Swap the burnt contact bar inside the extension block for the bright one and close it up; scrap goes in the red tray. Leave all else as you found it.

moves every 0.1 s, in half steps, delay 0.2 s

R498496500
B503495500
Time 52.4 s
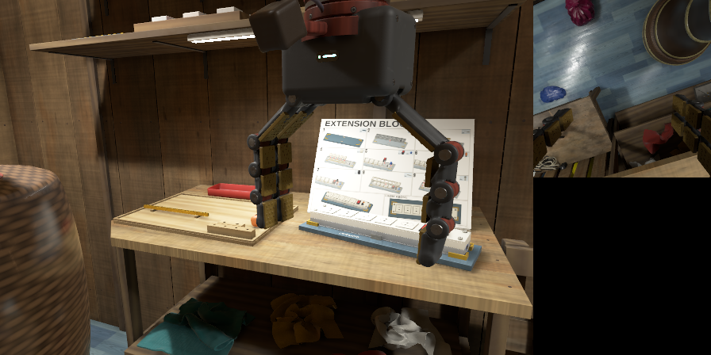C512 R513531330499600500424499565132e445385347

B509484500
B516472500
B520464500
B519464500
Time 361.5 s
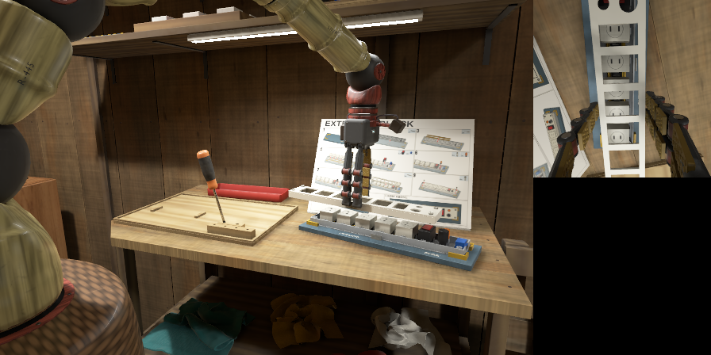C512 R556558459498600501439500420065e478445403

R526524483
R507526495500500498500
R498522500
R496510499
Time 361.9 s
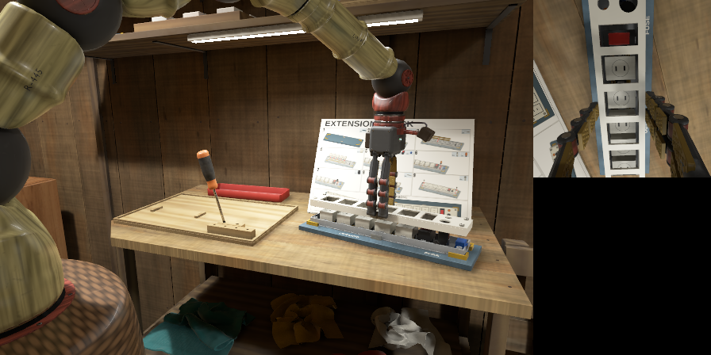C512 R564563454498600500438499421065e484450403

hold
R498496500
hold
hold
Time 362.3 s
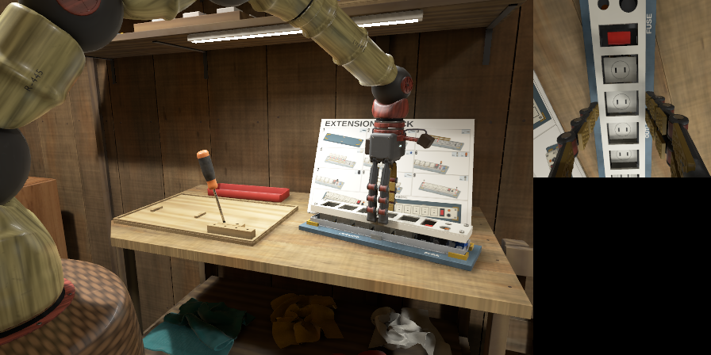C512 R564565454499600500438500421065e484451403

hold
R496496501
hold
R496496501
hold
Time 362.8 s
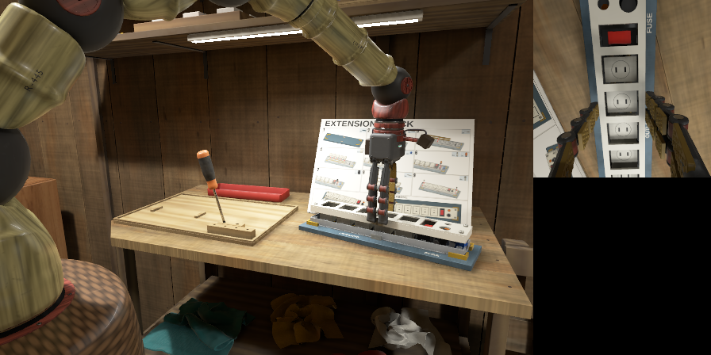C512 R564565455499600500438500421065e484451403

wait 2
R496496499500502498500
R497498497501502496500
R497500497501500496500
R496502499
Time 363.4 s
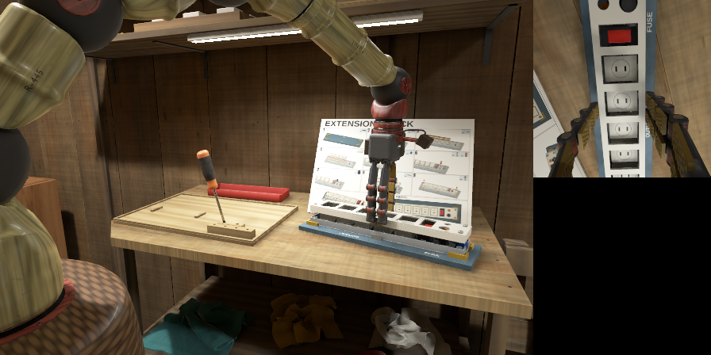C512 R564566455500600501437500422065e483450403

R498506500
R498506500
R498506500
R496504499
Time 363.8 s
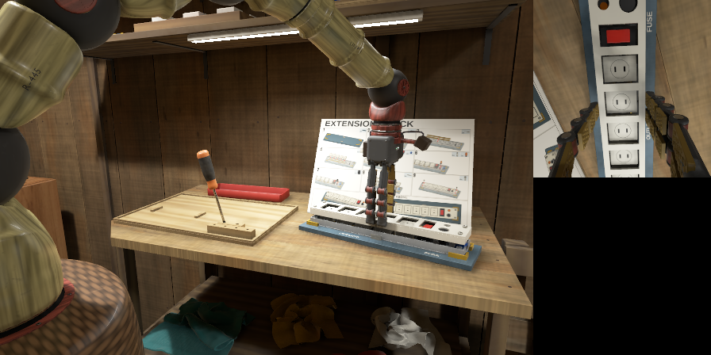C512 R564567455501600501438501422065e483450403

R496502499
R498500500
R498500500
hold
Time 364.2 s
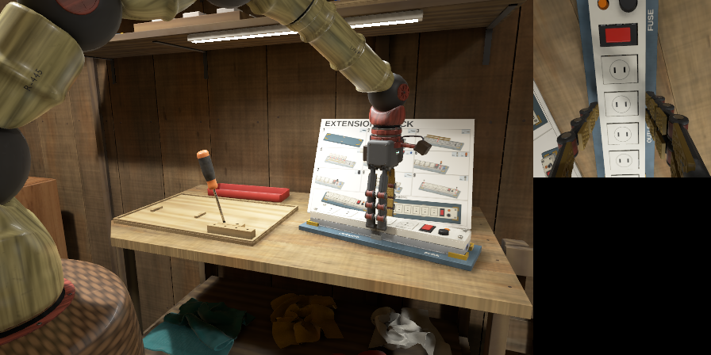C512 R564569455501600501438501422065e484451403

hold
R496498499500500498515
hold
hold
R498498500
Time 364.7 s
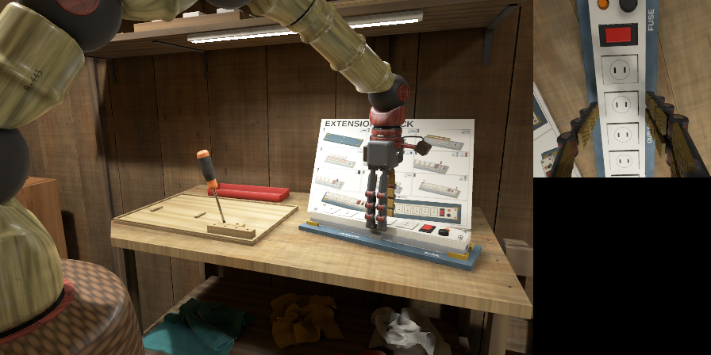C512 R564569455501600501438501422065e484451403

hold
hold
hold
hold
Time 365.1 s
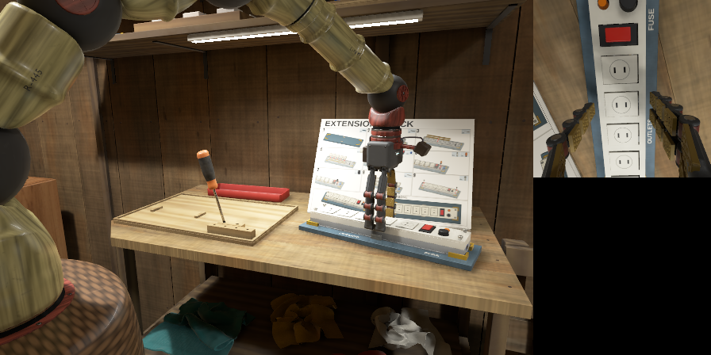C512 R564569455501600501438501422080e484451403

R494474501
R489454502500500500490
R470450506498496498500
R446464511497492495500
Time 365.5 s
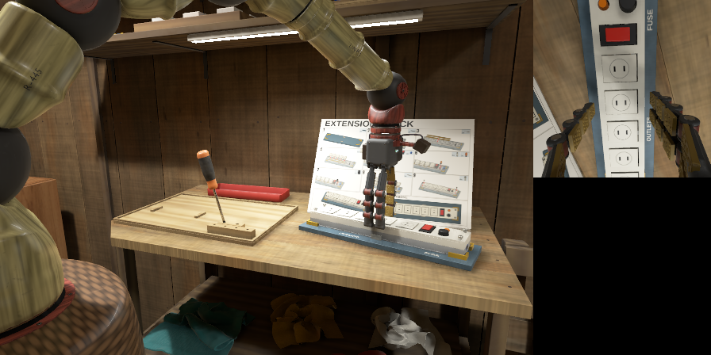C512 R563565455501600501438502422080e482449402

R420470521497488493500
R398472525498484491500
R388472527496482491500
R388472527496484491500
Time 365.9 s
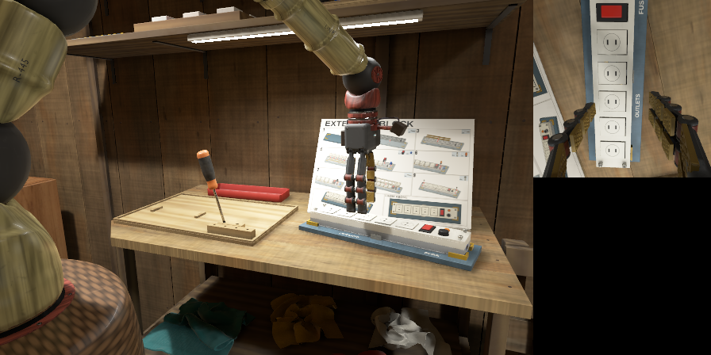C512 R547558459507600500445504417072e469438402

R391474529496484491500
R392476527495482493500
R390476527493482492500
R390476525493484492500
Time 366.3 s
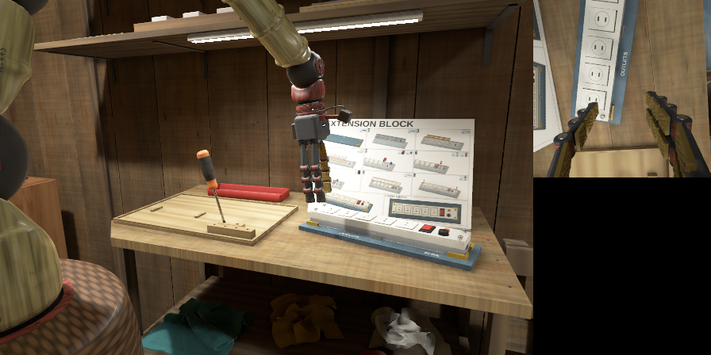C512 R524553465515599498457505410070e452429401

R390474527495484493500
R390474525495484493500
R390474525493484492500
R392476525493484494500
